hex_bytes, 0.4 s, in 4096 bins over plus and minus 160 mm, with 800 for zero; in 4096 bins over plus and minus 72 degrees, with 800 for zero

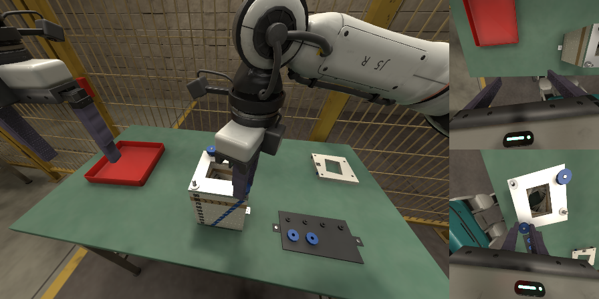R 40 267 188, 0 100 0, 52 0 85, 28. L -294 208 224, 0 100 0, 100 0 -3, 128. Base. Head 1 41. Camera 473, 0 65 76, 100 0 0

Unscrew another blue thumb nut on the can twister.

8068087FF7FF80071EB10800800800800800800000800800800800800
